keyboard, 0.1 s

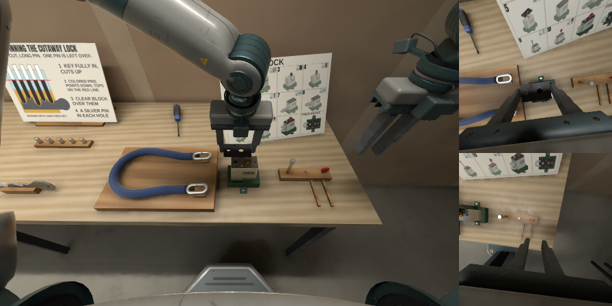R 337 316 278, 0 100 0, 100 0 -2, 32. L 23 375 334, -1 98 22, 100 1 -1, 80. Base. Head 0 50. Camera 517, 0 77 64, 100 0 0

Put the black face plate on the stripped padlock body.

L> d2 f6 s2 x10
